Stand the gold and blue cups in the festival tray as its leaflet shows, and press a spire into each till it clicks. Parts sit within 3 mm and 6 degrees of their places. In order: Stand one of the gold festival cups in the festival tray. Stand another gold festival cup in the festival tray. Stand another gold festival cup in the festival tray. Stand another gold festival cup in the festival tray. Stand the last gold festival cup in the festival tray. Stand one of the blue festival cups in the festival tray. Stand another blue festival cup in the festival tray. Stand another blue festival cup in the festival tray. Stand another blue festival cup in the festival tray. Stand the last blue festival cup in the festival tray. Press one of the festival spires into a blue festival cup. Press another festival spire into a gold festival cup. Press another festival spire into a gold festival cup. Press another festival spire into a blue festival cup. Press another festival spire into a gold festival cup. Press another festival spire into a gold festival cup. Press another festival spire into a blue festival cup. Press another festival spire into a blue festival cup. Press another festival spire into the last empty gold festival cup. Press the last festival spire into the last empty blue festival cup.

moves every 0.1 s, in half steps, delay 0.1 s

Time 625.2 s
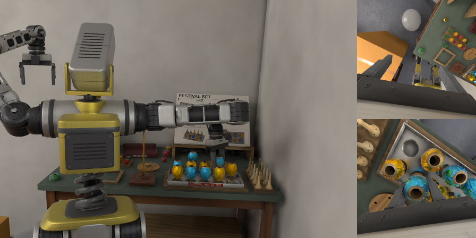C512 R549620570512598486428499431047e552545509 L346534572500600500597500525110e321506510

R499528502
R500516500
R500504500
hold
hold
R500498500500500500518
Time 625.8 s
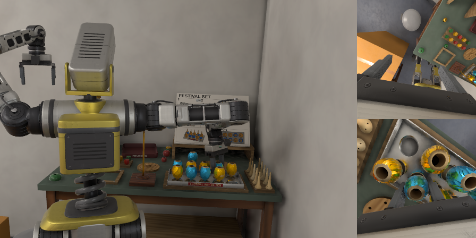C512 R549626570512598486427499431047e552545512 L346534572500600500597500525110e321506510

R500492500
R500474500
R498454503
R492432511502500501500
R483424523503500502500
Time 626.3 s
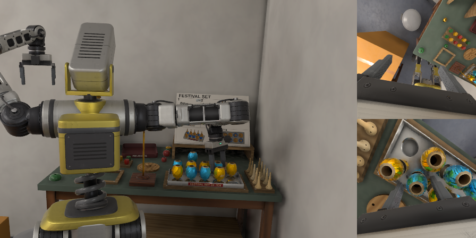C512 R548618571512598486428500431065e552544509 L346534572500600500597500525110e321506510

R467448545505500504500
R450480568505500506500
R444498580507500508500
R442502582507500508500
R442500579510500507500
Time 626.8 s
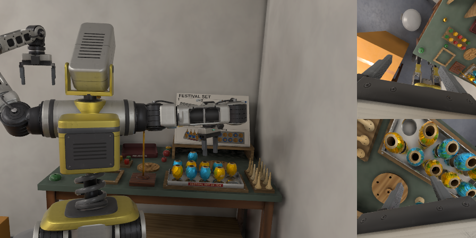C512 R537609587507599492428500431065e552549524 L346534573500600500597500525110e321506510

R443500577510500507500
R447504575508500506500
R453508567508500506500
R466514547506500505500
R481518526
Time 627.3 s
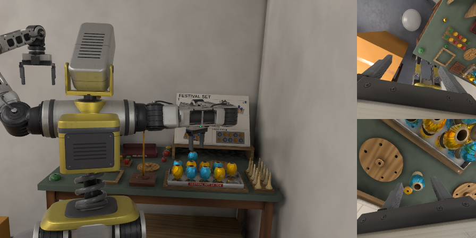C512 R522610607501600499427500431065e547554540 L346534573500600500597500525110e321506510

R492514511502500501500
hold
hold
hold
hold
R500524500
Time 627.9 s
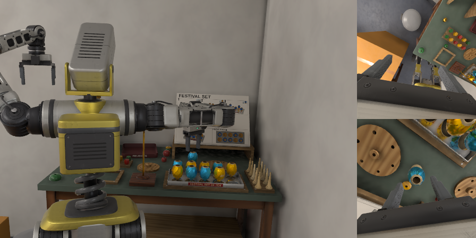C512 R521612609500600500427500431065e546555542 L346534572500600500597500525110e321506510

R500550500
R500564500
R501562498
R500542500
R500518500500500500478
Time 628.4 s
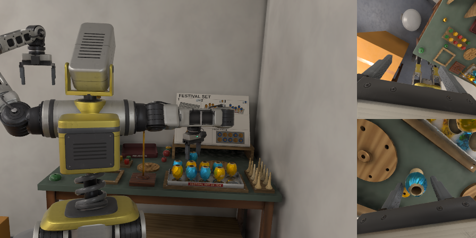C512 R521626609500600500427500431065e546557543 L346534573500600500597500525110e321506510

R500506500
hold
hold
R500502500500500500495
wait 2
R501476498
R504446495
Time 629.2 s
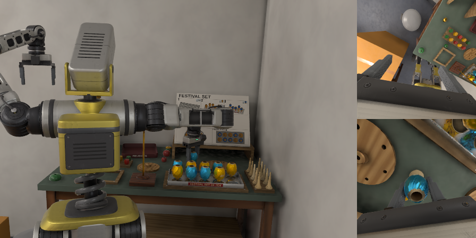C512 R521627609500600500427500431047e545557543 L346534572500600500597500525110e321506510

R512420484
R520412473
R534420458
R544432443
R553450435e520482425
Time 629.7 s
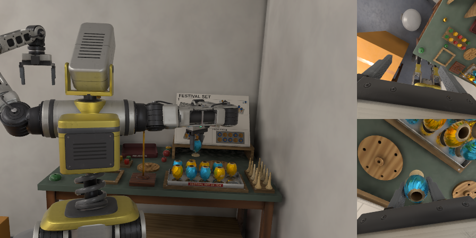C512 R527606601500600500427500431047e550550531 L346534573500600500597500525110e321506510

R558466428e516488420
R561480423e511490414
R561490421
R561496421
R562498422
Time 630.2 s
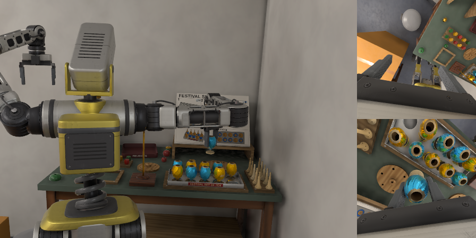C512 R543599580500600500427500431047e552546506 L346534572500600500597500525110e321506510

R564500420
R562504422e484494427
R558522428e485506437
R551544438498500499500
R534566458
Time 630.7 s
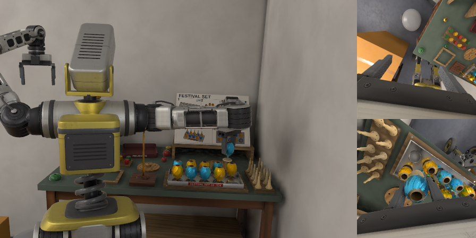C512 R560602559500600500428500431047e548545487 L346534572500600500597500525110e321506510

R517578477
R506566492
R503544500e502512501
R500522500
hold
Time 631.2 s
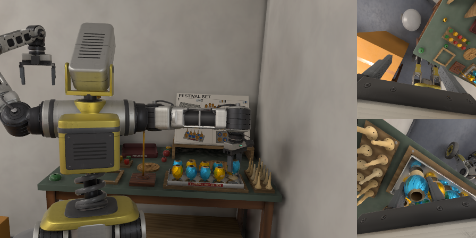C512 R563619555500600499428500431047e548547486 L346534572500600500597500525110e321506510

hold
hold
R500516500
R500532500
R500534503
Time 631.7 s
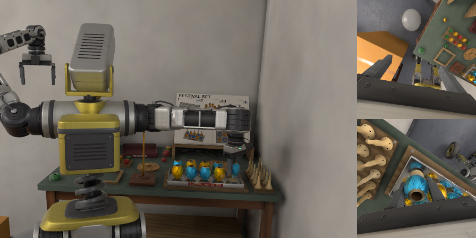C512 R563621555501600499428500431047e548547487 L346534572500600500597500525110e321506510

R502528501
R500516500
hold
hold
hold
R500498500500500500518
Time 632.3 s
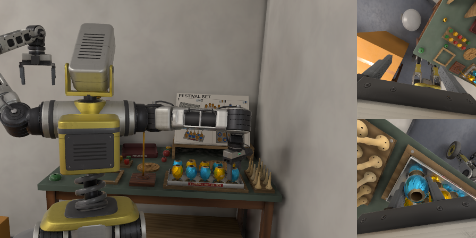C512 R563626555501600499428500431047e549548488 L346534572500600500597500525110e321506510

R500492500
R500470500
R504446501500500500494e497498490
R518426509
R536422519500500500485
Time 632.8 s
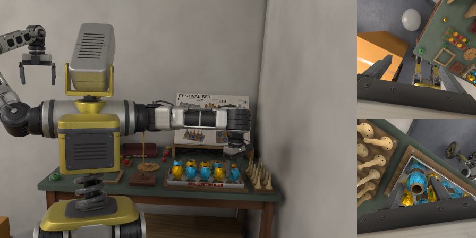C512 R564620555501600499428500431059e549548487 L346534573500600500597500525110e321506510

R559452531
R581486545500500500486e517510562
R589502548502500501500
R581506545502500501496
R559514531
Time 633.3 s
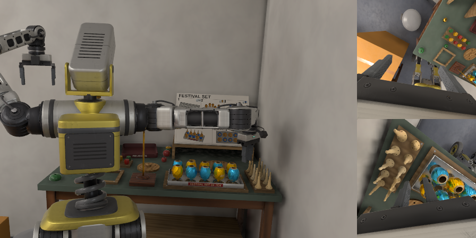C512 R583609565499600500427499431026e552548503 L346534573500600500597500525110e321506510

R536522519
R518516509
hold
hold
hold
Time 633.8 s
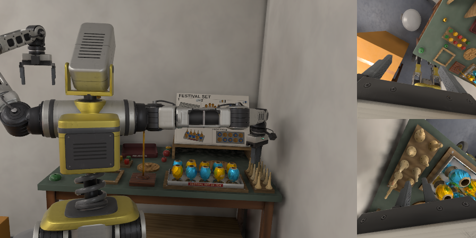C512 R590612569500600500427500431026e553549508 L346534572500600500597500525110e321506510

R500526500
R499554502
R499566502
R500566500e502514514
R500544500e500512507
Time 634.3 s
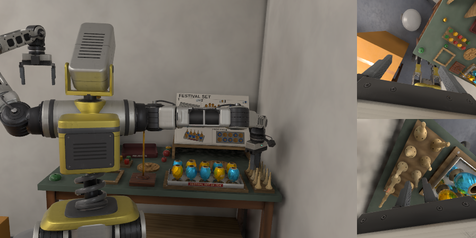C512 R590622569500600500427500431026e553550510 L346534573500600500597500525110e321506510

R499518502500500500474
R500506500
hold
hold
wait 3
R498474499
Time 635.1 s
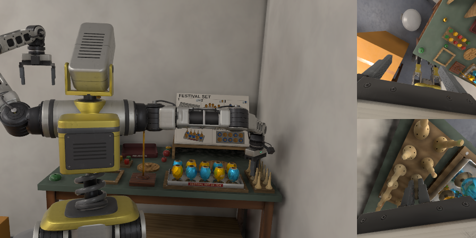C512 R590628569500600500427500431010e553551511 L345534572500600500597500525110e321506510

R493442500
R478418499
R463408500
R442416502e496488465
R423434503e496498468
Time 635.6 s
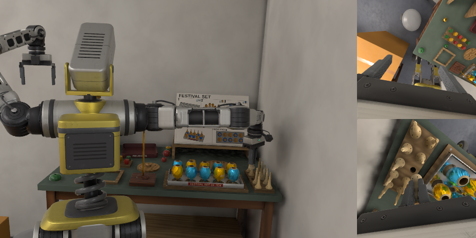C512 R584609569500600500427500431010e552547504 L346534572500600500597500525110e321506510

R409454503
R399472503
R394488502
R393498504e499504494
R393502504
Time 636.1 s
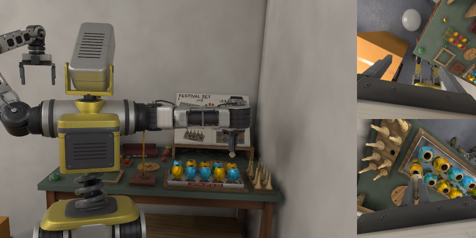C512 R557600570501600500427500431010e551547498 L346534572500600500597500525110e321506510

R393502504
R393502504
R393502504
R392504505e506508539
R393504504e505514551
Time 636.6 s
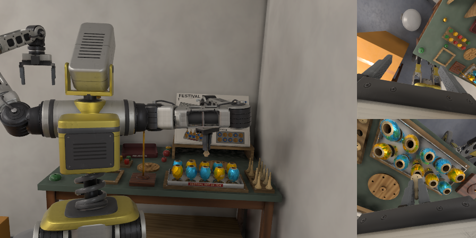C512 R528600571500600500427500431010e552547505 L346534572500600500597500525110e321506510

R399504503500500500500
R406506503
R429508502
R453508503
R477506501
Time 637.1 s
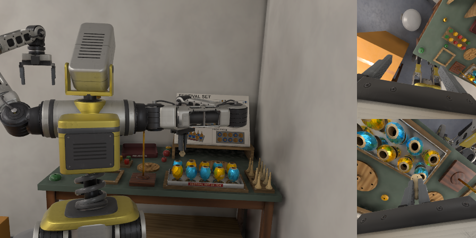C512 R505602572501600500428501431010e552549518 L346534573500600500597500525110e321506510

R493502500
hold
R500500500
R500502500
R500516500
R500528500
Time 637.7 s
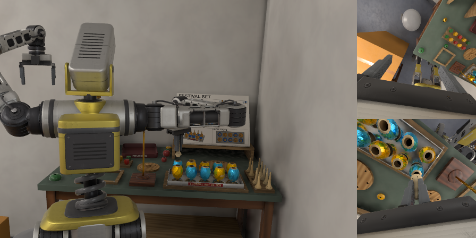C512 R502603572500600500427500431010e552549520 L346534572500600500597500525110e321506510

R500526500
R498520499
R500518500
R500516500
R500516500
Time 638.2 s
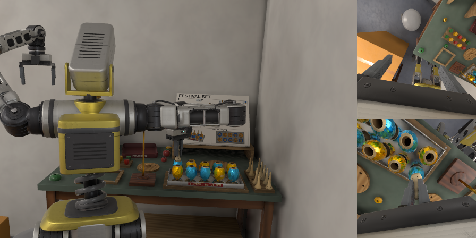C512 R502609572500600500427500431010e552549521 L346534572500600500597500525110e321506510

R500516500
R500510500499500502500
R500500500
hold
hold
